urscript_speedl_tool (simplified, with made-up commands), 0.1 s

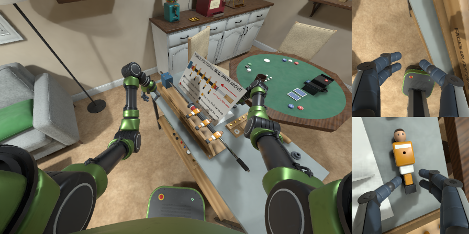R 443 732 632, 10 91 41, 90 -26 35, 32, tips 0 -25 145, 12 24 147, -12 25 147. L -162 610 570, -6 99 12, 100 5 1, 34, tips 0 26 145, 12 -25 147, -12 -25 146. Base. Camera 1543, 0 82 57, 100 0 0

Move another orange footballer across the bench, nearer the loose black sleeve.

right: speedl(in_tool([-0.009, -0.001, 0.009, 0.00, 0.00, 0.00]), a=5)
right: rq_move(189)
right: set_thumb([0.000, 0.000, 0.000])
right: set_index([0.000, 0.000, 0.000])
right: set_middle([0.000, 0.000, 0.000])
left: speedl(in_tool([0.000, 0.000, 0.000, 0.00, 0.00, 0.00]), a=5)
left: rq_move(186)
left: set_thumb([0.000, 0.000, 0.000])
left: set_index([0.000, 0.000, 0.000])
left: set_middle([0.000, 0.000, 0.000])
set_base([0.000, 0.000, 0.00])
